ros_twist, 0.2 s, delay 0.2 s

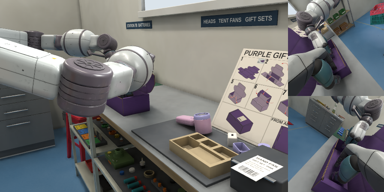R 736 -36 26, 0 10 -100, 2 100 10, 9, tips 21 38 153, 23 79 155, 8 55 93. L 738 104 56, 1 7 -100, 1 100 7, 0, tips 22 -39 151, 26 -64 150, 9 -55 81. Base. Camera 283 -1086 368, 44 86 -26, 88 -47 -6

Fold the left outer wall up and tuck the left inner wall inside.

right_twist: {linear: {x: 0.000, y: 0.000, z: 0.000}, angular: {x: 0.00, y: 0.00, z: 0.00}}
right_gripper: {position: 0.013}
right_thumb: {thumb_x: 0.000, thumb_y: 0.000, thumb_z: 0.000}
right_index: {index_x: 0.000, index_y: 0.000, index_z: 0.000}
right_middle: {middle_x: 0.000, middle_y: 0.000, middle_z: 0.000}
left_twist: {linear: {x: -0.001, y: 0.007, z: -0.002}, angular: {x: 0.00, y: 0.00, z: 0.00}}
left_gripper: {position: 0.000}
left_thumb: {thumb_x: 0.008, thumb_y: -0.039, thumb_z: -0.012}
left_index: {index_x: 0.011, index_y: 0.052, index_z: -0.018}
left_middle: {middle_x: 0.000, middle_y: 0.001, middle_z: 0.011}
cmd_vel: {linear: {x: 0.000, y: 0.000}, angular: {z: 0.00}}
